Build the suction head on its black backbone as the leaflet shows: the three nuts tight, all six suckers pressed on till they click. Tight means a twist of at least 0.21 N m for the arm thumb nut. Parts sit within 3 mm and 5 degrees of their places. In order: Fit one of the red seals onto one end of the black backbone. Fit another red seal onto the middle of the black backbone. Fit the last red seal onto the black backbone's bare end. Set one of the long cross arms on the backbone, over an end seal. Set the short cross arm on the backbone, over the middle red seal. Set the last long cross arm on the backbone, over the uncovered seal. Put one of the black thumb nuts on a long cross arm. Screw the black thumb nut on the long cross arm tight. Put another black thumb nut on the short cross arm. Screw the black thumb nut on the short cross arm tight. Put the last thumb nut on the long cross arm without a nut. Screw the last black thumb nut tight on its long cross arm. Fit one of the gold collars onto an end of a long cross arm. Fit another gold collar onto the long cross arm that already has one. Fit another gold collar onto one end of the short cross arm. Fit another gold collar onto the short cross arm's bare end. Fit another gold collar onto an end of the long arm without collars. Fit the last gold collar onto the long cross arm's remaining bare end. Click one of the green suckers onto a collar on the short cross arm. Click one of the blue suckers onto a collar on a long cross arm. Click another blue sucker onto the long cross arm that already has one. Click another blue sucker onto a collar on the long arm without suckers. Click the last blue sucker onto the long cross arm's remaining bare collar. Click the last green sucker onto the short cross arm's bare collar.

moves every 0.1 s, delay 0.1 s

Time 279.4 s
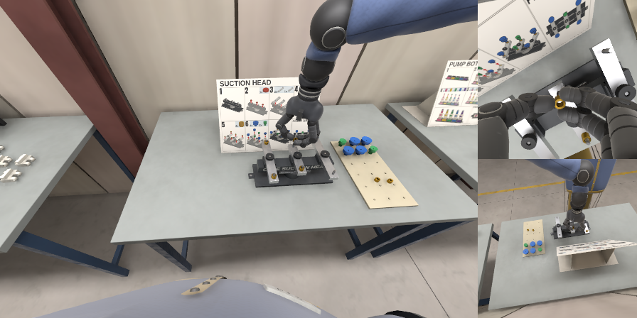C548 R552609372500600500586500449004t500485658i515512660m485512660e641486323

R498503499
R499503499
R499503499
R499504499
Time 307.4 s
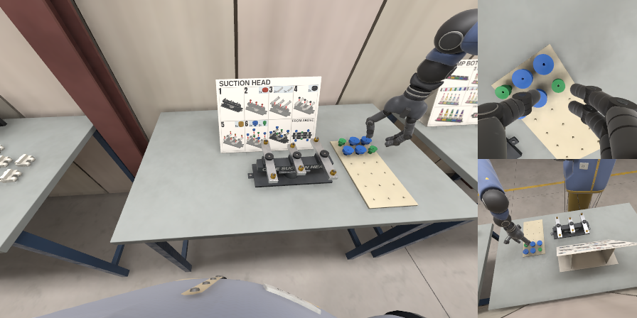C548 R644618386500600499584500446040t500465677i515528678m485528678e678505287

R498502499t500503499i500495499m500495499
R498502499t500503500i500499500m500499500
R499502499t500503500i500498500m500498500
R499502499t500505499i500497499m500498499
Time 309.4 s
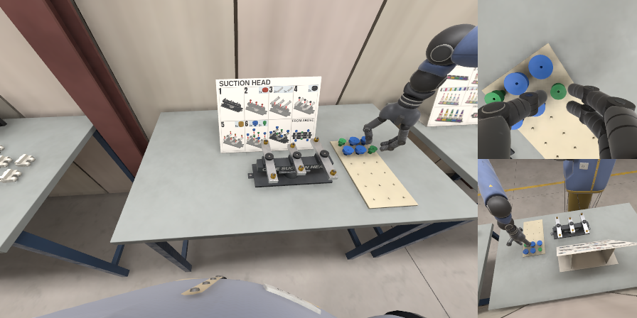C548 R644625386500600500584500446031t500472676i515526678m485526678e679508289

hold
R499503499
R499508500
R499511500
R498511500
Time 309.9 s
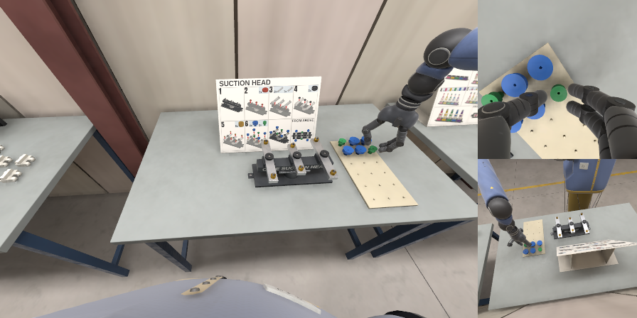C548 R644628387500600499584499446031t500472676i515526678m485526678e679510290

R498509499
R499507498
R499504499e500502501
R499501499
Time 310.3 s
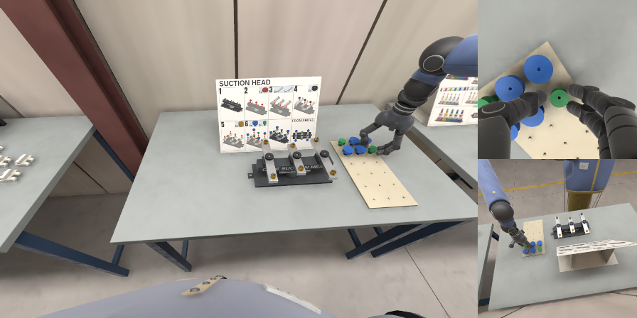C548 R644632386500600499584500446031t500472676i515526678m485526678e679511290

hold
R499499499
Rt500504500i500496500m500496500
hold
Rt500504500i500496500m500496500
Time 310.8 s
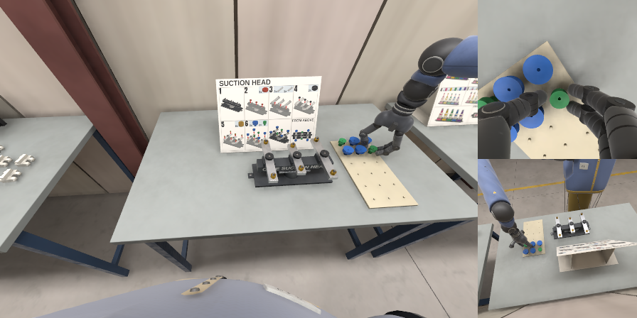C548 R644632386500600500584500446028t500474676i515524678m485524678e679511290

Rt500504500i500496500m500496500
Rt500504500i500496500m500496500
Rt500504500i500496500m500496500
Rt500504500i500495500m500496500
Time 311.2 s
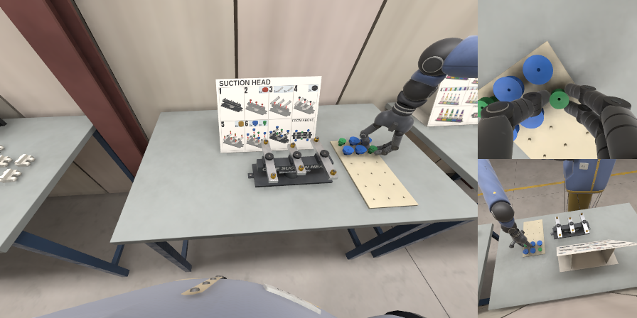C548 R644632386500600500584500446019t500479676i515520678m485520678e679511290

Rt500503499i500498499m500498499
Rt500512495i500491496m500491496
Rt500520491i500485494m500485494
Rt500522489i500484493m500483493
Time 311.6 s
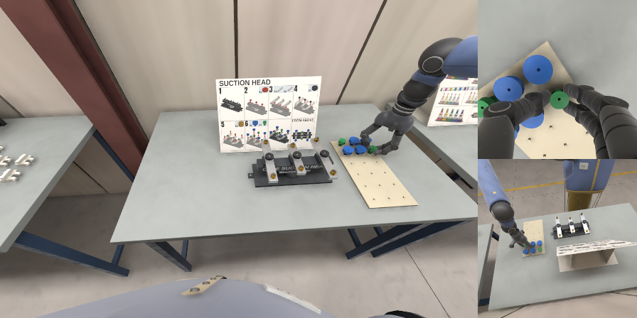C548 R644632386500600500584500446014t500481676i515517677m485518677e679511290

Rt500521490i500484494m500482493
Rt500520491
hold
hold
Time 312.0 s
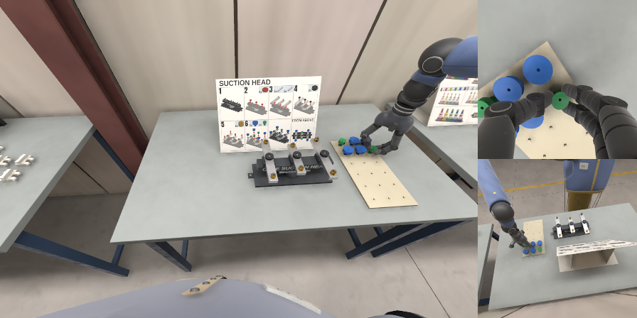C548 R644632386500600500584500446009t500484674i515515676m485517677e679511290

hold
hold
R498498499
hold
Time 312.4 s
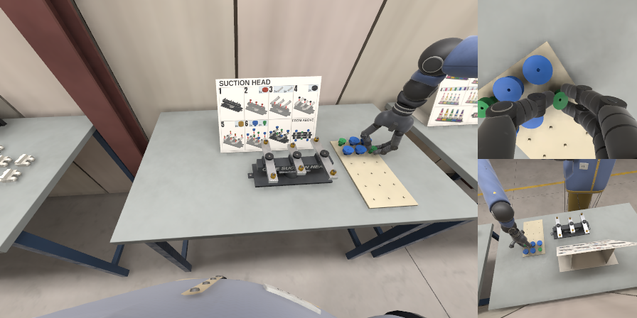C548 R644632386500600500584499446008t500485674i515514676m485516677e679511290

R498498500m500482493
hold
R498498499
R498497499
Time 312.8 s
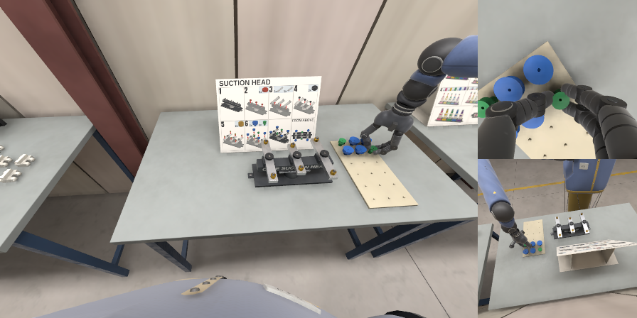C548 R644632387500600500584499446009t500485675i515515677m485517677e679511291

R499494499
R499489499
R498483499
R495477498
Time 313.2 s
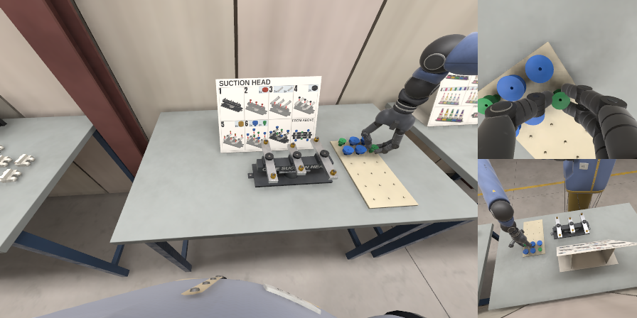C548 R644629386500600500584500446010t500484675i515515677m485518678e679509290

R484470493
R471466487e498485494
R458467481500500500500e496484496
R450471478e495485499
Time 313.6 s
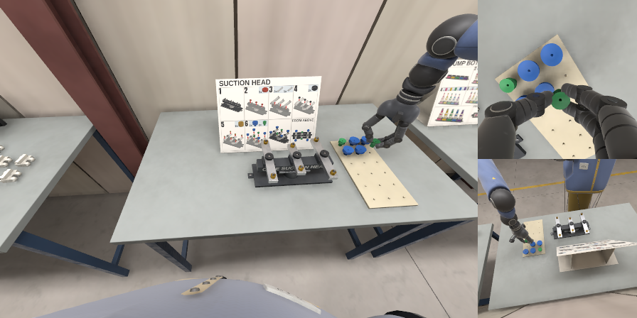C548 R633616382500600500584500446010t500484675i515515677m485518678e678503287

R445476476e494488502
R444479476e492488506
R443482474e491487507
R443482474e489487510
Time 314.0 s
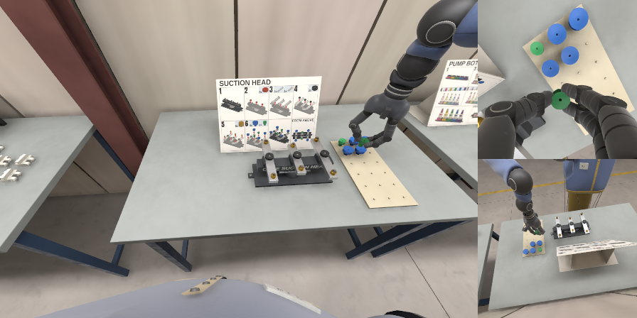C548 R610607371501600501584500446010t500484675i515515677m485518678e675497289

R442483474e488487512
R443483475e486486513
R442483475e483484515
R442483475e480480515
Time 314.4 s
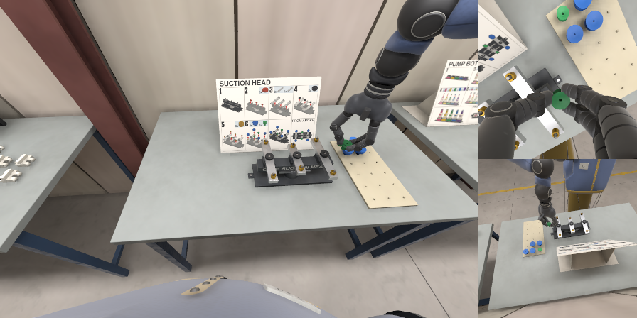C548 R587601361501600500584499446010t500484675i515515677m485518678e667489294

R441485475e472468514
R441487474500500501500e470469515
R443492474e472479518
R448499477e475490522
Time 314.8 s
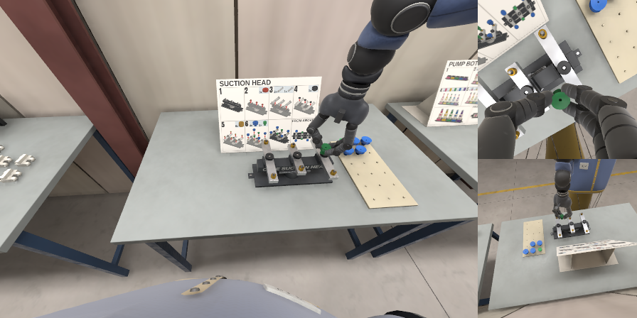C548 R564596350501600501584499446010t500484675i515515677m485518678e654476302

R462509483e482500522
R477516490e491507518
R489512495
hold
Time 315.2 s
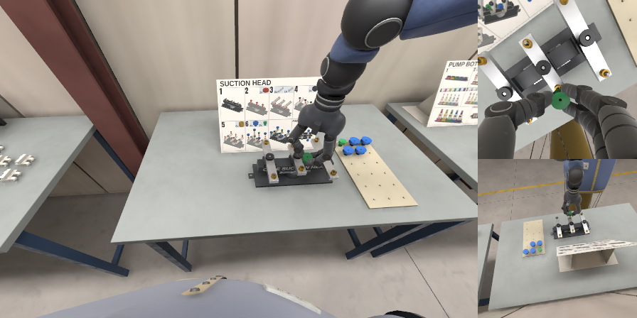C548 R553601345501600500584499446010t500484675i515515677m485518678e647476310

hold
R498499499
hold
hold
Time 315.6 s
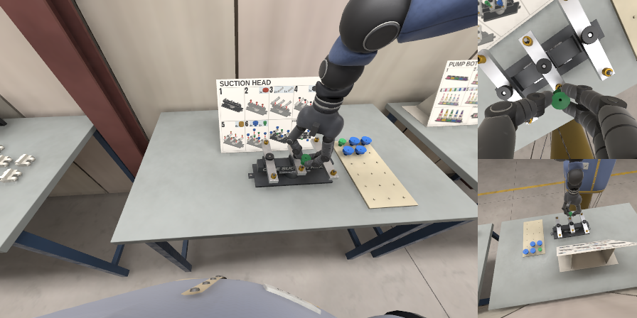C548 R553601345500600500584500446010t500484675i515515677m485518678e648476310

hold
R499500500
hold
hold
hold
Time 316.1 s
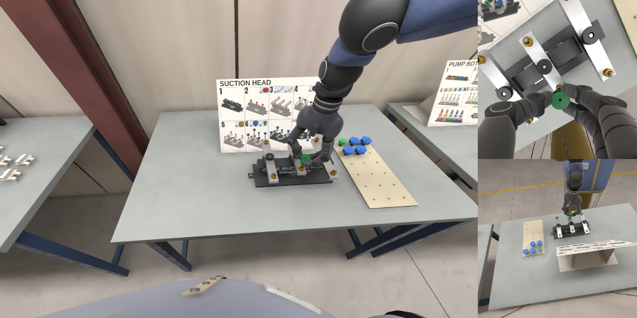C548 R553601345500600500584500446010t500484675i515515677m485518678e648477310

R499500498
R499501498
R500502498t500519492i500486495m500480491
R500502498
R500503498
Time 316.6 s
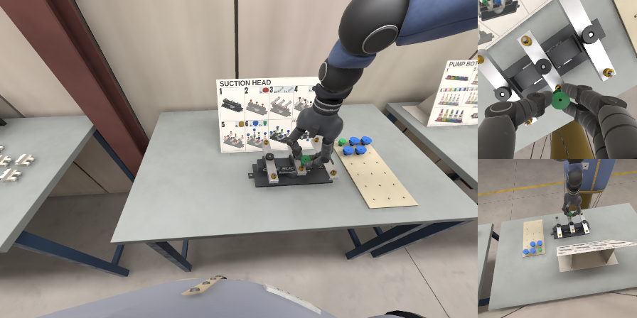C548 R553603345500600500584500446010t500483675i515515677m485518678e648477310

R499504499
R498505499
R498504499
R499504499
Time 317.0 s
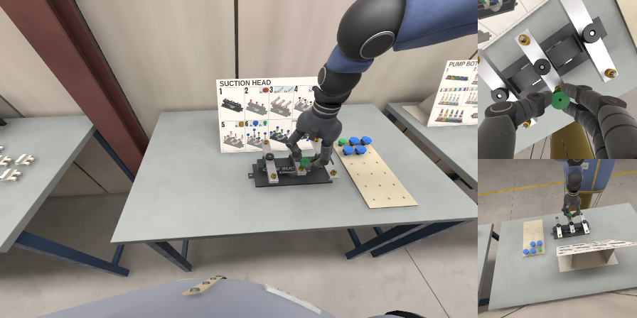C548 R553605345500600500584500446010t500483675i515515677m485518678e648479311

R499504499
hold
hold
R499503499
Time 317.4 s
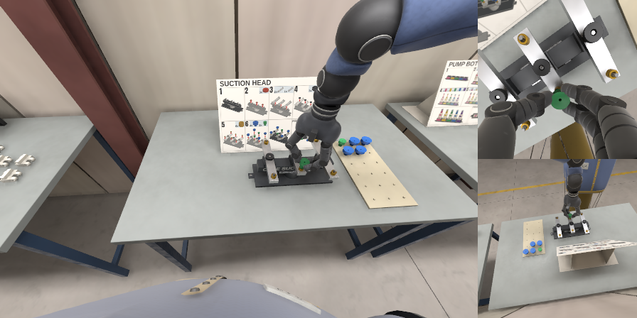C548 R553606345500600500584500446010t500483675i515515677m485517677e648479312

R499505499
R499506499
R499506499t500521491i500485494m500483494
hold
hold
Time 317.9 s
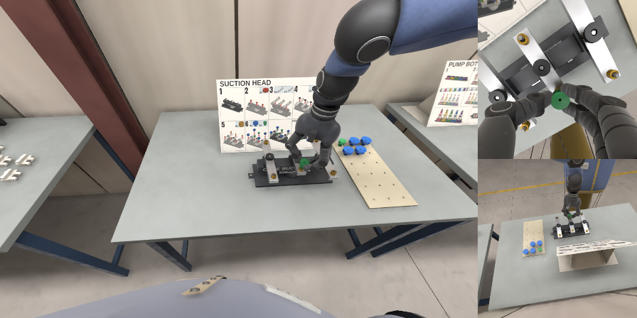C548 R553606345501600500584500446010t500483675i515515677m485518677e648480313

R499504498
R499501498
R499498498
R499496498
hold
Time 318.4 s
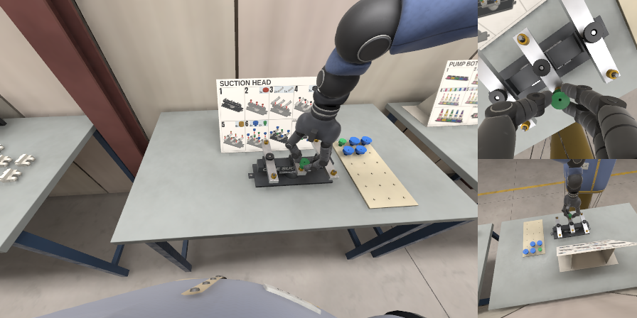C548 R553606345500600500584500446011t500483676i515515677m485518678e648480312

hold
R499498499
hold
hold
hold
R499499499
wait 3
Rt500515493i500489495m500487495
Rt500504498i500497499m500496499
Rt500499500i500501500m500501500
Rt500498500i500502500m500502500
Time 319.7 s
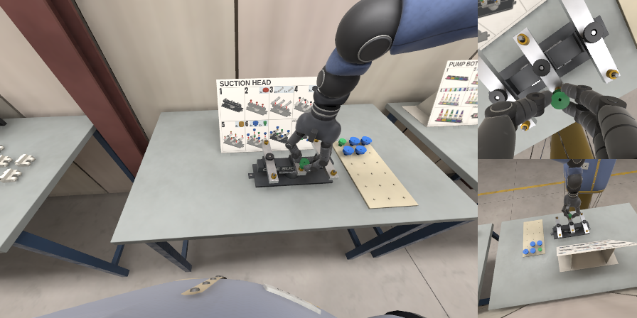C548 R553606345500600500584500446013t500481676i515515677m485518678e648480312

Rt500497500i500504500m500504500
Rt500497500i500506500m500505500
Rt500493500i500510501m500508501
Rt500493500i500511501m500507500
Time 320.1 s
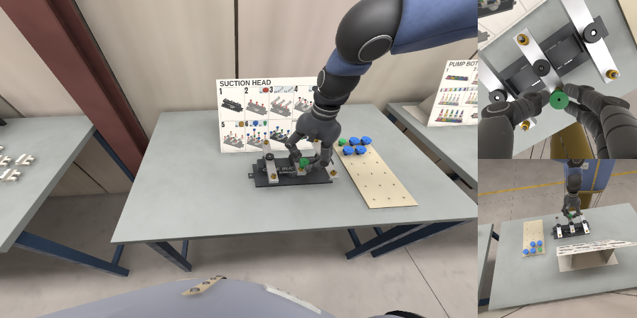C548 R553606345500600500584500446023t500477676i515521677m485523678e648480312

Rt500495500i500506501m500503500
Ri500502500
R499497499i500499500
R499489499
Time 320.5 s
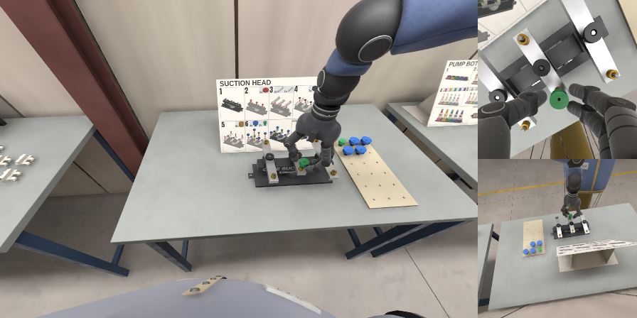C548 R553606345500600500584500446032t500472676i515527678m485527678e648480312

R501482500t500494500i500505500m500505500
R514482506
R529489515m500505500e521504479
R544497522e528512476
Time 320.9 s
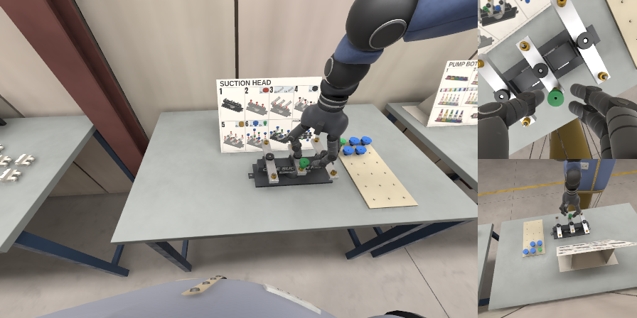C548 R560600348500600500584500446042t500467676i515531678m485531678e653479306

R552502527e529517477
R556505528500501499500e528519478
R556506529500501499500e524518480
R555507528e521517483
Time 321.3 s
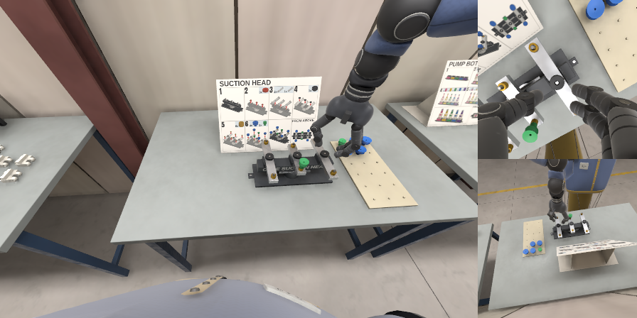C548 R582602360499600499584500445043t500466676i515532678m485532678e664486296

R555507528e517515486
R556507529e516515488
R556509529501501499500e513515491
R555513528e510515495
